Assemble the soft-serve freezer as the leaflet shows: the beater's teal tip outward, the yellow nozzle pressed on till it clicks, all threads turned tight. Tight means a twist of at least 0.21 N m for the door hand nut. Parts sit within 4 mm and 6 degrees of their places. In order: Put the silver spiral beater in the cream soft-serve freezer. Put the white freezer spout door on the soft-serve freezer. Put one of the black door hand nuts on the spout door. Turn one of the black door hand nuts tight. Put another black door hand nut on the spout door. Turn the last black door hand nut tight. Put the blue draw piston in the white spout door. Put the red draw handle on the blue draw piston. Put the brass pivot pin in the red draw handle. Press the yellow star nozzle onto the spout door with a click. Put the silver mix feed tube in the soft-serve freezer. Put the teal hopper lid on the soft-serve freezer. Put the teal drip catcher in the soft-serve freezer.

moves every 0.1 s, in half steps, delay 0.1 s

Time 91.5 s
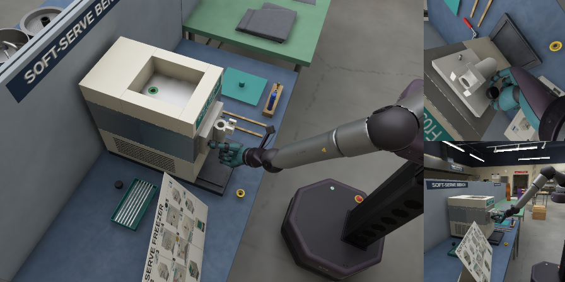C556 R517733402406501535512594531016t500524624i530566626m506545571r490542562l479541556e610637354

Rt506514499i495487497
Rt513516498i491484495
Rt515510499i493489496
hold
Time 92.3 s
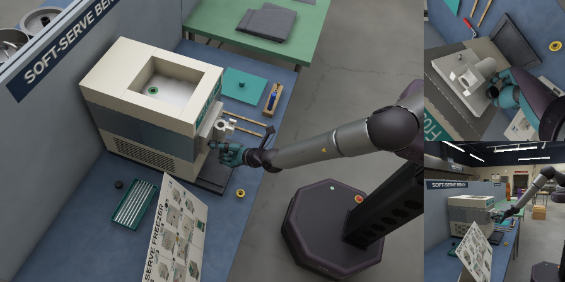C556 R517733402406501535512594531010t504528625i526561625m506545571r490542562l479541556e610637354

Rt514515495i493487495
Rt513517495i494486495
hold
Rt504499499i497503500
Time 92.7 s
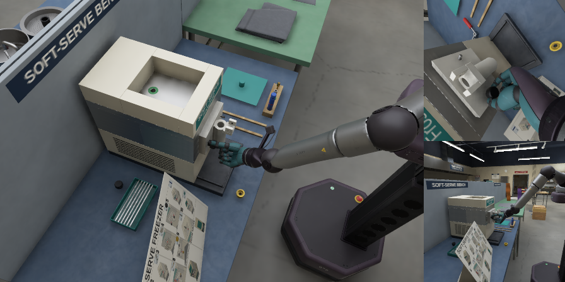C556 R516733402406501535512594531014t514526625i516564625m506545571r490542562l479541556e610637354

Rt502496499i499505500
Rt501495500i499506500
Rt497496500i503504500
Rt489500500i511501500
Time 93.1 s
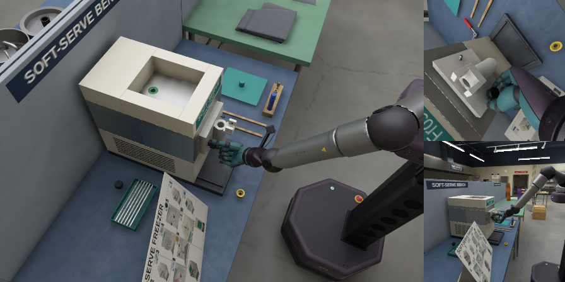C556 R517733402406501535512594531021t516522624i515570625m506545571r490542562l479541556e610637354

Rt483505500i517495500
Rt483509500i516492500
Rt491510500i508491499
Rt502513500i498488498
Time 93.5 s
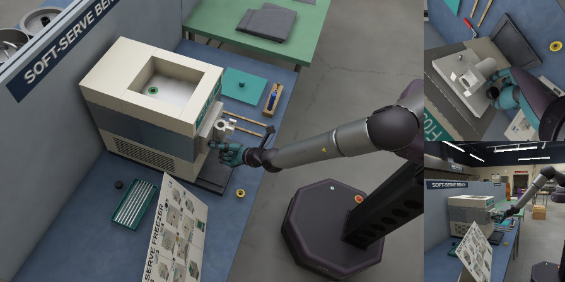C556 R517733402406501535512594531014t498526625i533565626m506545571r490542562l479541556e610637354

Rt511516499i491484496
Rt513516498i491485495
Rt514510499i493490496
Rt514509499i493490496
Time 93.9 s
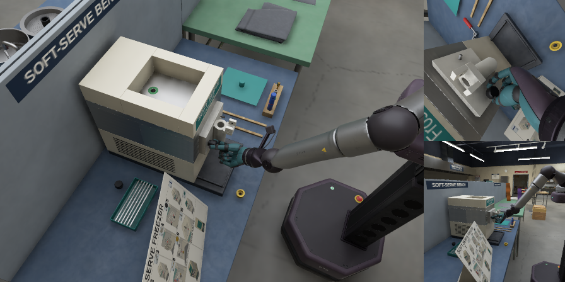C556 R517733402406501535512594531004t500532625i530558625m506545571r490542562l479541556e610637354

Rt515510498
Rt515512497i493489495
Rt515513496i492489495
Rt515515495i492488495
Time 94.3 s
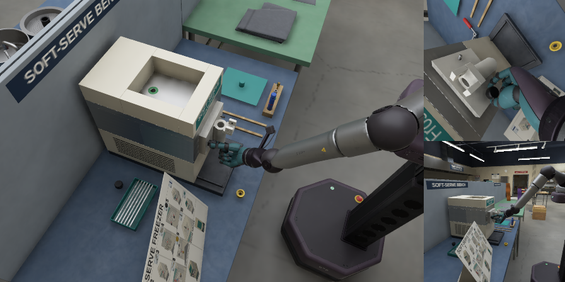C556 R517733402406501535513594531010t505528625i526561625m506545571r490542562l479541556e610637354

Ri493487495
Rt512517495
hold
Rt504497499i498504500
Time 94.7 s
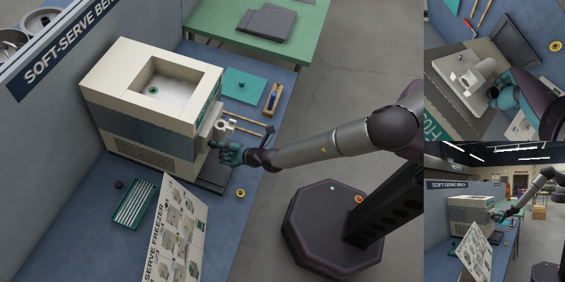C556 R517733402406501535513594531014t514525625i516565625m506545571r490542562l479541556e610637354

Rt502495499i498507500
Rt499495500i500506500
Rt491497500i507503500
Rt484503500i515497500
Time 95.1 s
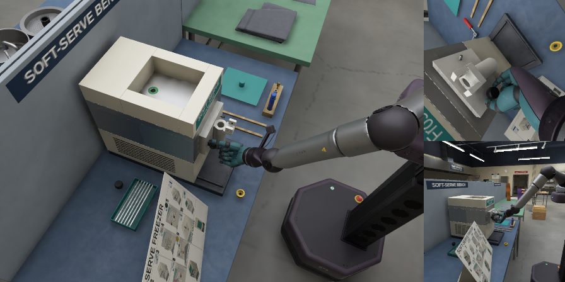C556 R517733402406501535512594531022t516521624i515571625m506545571r490542562l479541556e610637354

Rt481508500i517492500
R502498501t487510500i511491500
Rt498511500i502489499
Rt509515499i494486497
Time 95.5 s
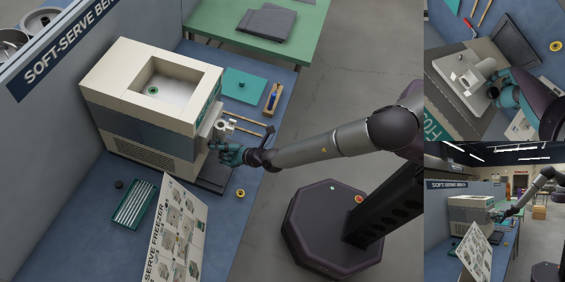C556 R517733402406501535512594531011t496528625i533563626m506545571r490542562l479541556e610637354

Rt514516498i491484495
Rt515510499i493489496
Ri492489495
Rt514510498
